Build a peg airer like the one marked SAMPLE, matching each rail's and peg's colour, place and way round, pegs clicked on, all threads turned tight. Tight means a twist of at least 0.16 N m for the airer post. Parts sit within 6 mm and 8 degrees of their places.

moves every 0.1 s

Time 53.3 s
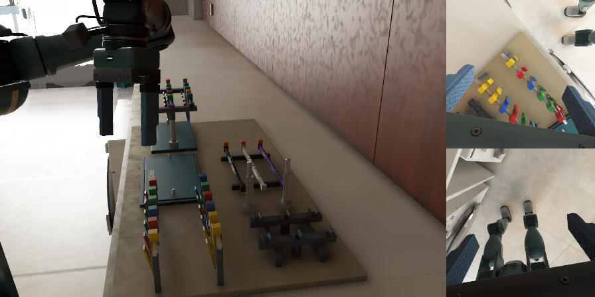C522 R410557333501600500442500419110e348514293 L468558404496598479424511565110e464526487

L575527536503438510500e495522517
L569531547505439508500e493518518
L560533555507442507500e492518518
L551532558508446506500e492515516
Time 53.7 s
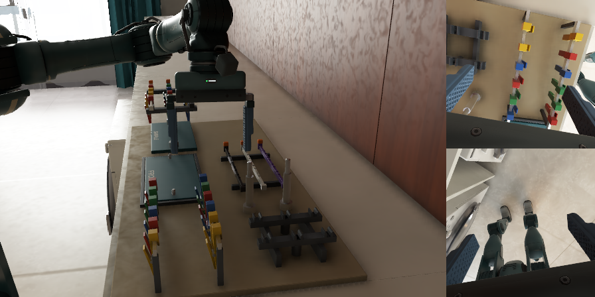C522 R410557333501600500442500419110e348514293 L495569420500599484401498490110e461535494

L541530558508452505500e493511515
L531526555508459503500e492507512
L522520547507467502500e493506509
L514515536505476501500e495505507
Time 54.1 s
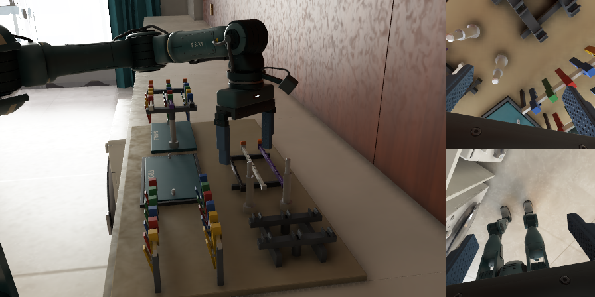C522 R410557333501600500442500419110e347514293 L512582446500600497433498426110e458539499

L508509523503485501500
L503504510502493500500
L501501502
hold
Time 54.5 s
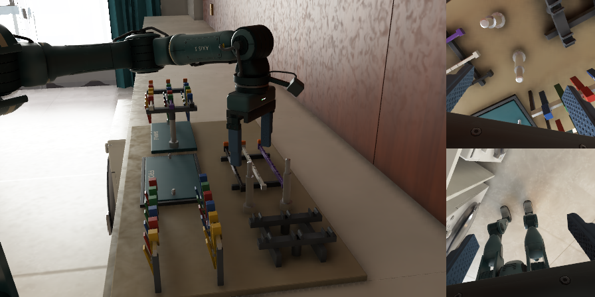C522 R410557333501600500442500419110e348514293 L514584453500600500445500417110e457539500

L500500500500501500500
L500500500500501500460
L499505501500498500460
L497513502501494500460
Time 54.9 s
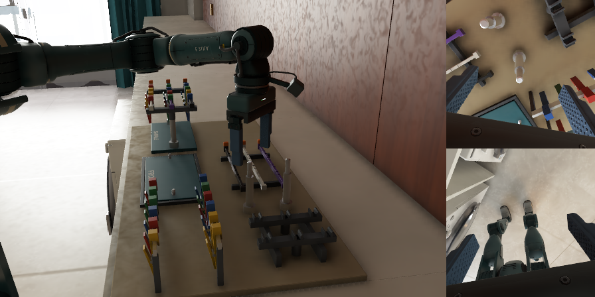C522 R410557333500600500442500419110e348514293 L514585453500600500445500417096e457540501

L497523502501493501460
L499531501501495501460
L500532501501498500460
L500528500500500500467
